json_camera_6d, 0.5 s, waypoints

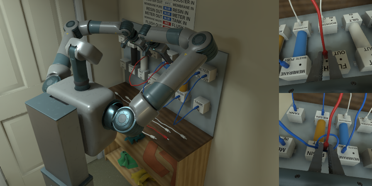R 168 -187 1397, 51 44 74, -62 -41 67, 14. L 59 -256 1579, 51 45 73, -61 -40 68, 14. Base. Camera 1042, -2 -85 -52
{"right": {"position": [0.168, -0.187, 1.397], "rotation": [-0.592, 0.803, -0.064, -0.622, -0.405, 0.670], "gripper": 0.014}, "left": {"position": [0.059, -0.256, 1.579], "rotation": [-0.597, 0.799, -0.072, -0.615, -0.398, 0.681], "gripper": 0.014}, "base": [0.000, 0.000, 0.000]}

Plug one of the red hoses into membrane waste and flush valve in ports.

{"right": {"position": [0.167, -0.187, 1.398], "rotation": [-0.593, 0.803, -0.064, -0.622, -0.406, 0.669], "gripper": 0.000}, "left": {"position": [0.067, -0.259, 1.584], "rotation": [-0.594, 0.801, -0.066, -0.615, -0.400, 0.680], "gripper": 0.000}, "base": [0.000, 0.000, 0.000]}
